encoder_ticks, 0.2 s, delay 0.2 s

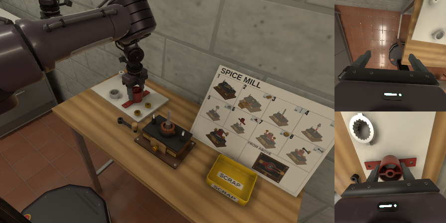R joints 95 11 -126 71 -58 15 -113, 553 -86 44, 0 0 -100, 100 -6 0, 57. L joints 124 53 -125 110 -77 16 143, 457 272 213, 0 0 -100, 0 -100 0, 110. Torso joints 814. Base. Camera 41 -599 625, 61 39 -69, 59 -80 7
3130,2174,614,2861,1392,2219,760,57,3460,2655,627,3302,1172,2229,3671,110,814,0,0,2048

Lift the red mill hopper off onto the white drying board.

3127,2173,613,2858,1397,2216,760,75,3459,2655,626,3300,1173,2229,3669,110,814,0,0,2048
